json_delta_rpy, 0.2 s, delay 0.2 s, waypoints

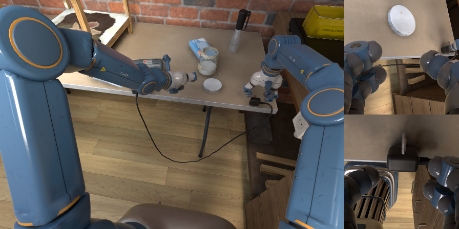R 641 -249 67, 0 0 -100, -1 -100 0, 47, tips 0 -34 115, 15 35 117, -15 35 117. L 591 53 136, 66 -51 -55, -10 -78 61, 36, tips 0 30 116, 15 -28 117, -15 -28 117. Camera 55 13 626, 60 10 -79, 17 -99 0

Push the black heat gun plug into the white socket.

{"right": {"position": {"x": 0.0, "y": -0.1, "z": -30.0}, "rotation": {"roll": 0.0, "pitch": -0.2, "yaw": 0.1}, "grip": 0.44, "thumb": {"thumb_x": 0.0, "thumb_y": -3.4, "thumb_z": 0.4}, "index": {"index_x": 0.0, "index_y": 1.0, "index_z": 1.0}, "middle": {"middle_x": 0.0, "middle_y": 1.0, "middle_z": 1.0}}, "left": {"position": {"x": 0.1, "y": 0.2, "z": 0.1}, "grip": 0.32, "thumb": {"thumb_x": 0.0, "thumb_y": 0.0, "thumb_z": -0.5}, "index": {"index_x": 0.0, "index_y": -0.2, "index_z": -0.3}, "middle": {"middle_x": 0.0, "middle_y": -0.9, "middle_z": -0.1}}}
